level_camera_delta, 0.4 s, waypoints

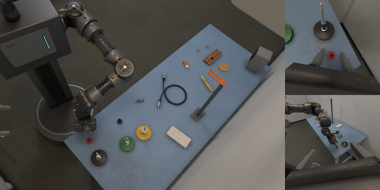R -483 879 317, 88 43 20, 29 -15 -95, 110. L -202 1187 336, 7 86 -51, -99 0 -13, 50. Camera 1252, 7 89 46, 100 -8 0

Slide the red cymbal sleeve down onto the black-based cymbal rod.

R500500500 L500541501500500500500
